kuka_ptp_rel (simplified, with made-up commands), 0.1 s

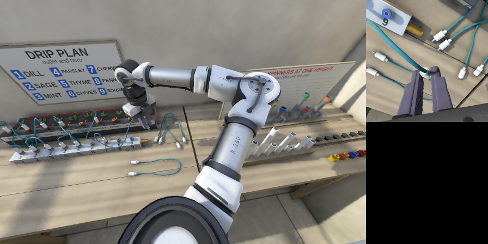R joints 48 108 -84 114 -69 92 -155, 654 79 154, -5 -5 -100, 68 -74 0, 12. Torso joints 581. Base. Head -9 46. Camera 249 -13 574, 68 -11 -72, -15 -99 0

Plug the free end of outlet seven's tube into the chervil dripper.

PTP_REL {A1 1.21, A2 -0.74, A3 0.06, A4 0.77, A5 -5.18, A6 -5.31, A7 5.14}
GRIP(0.4)
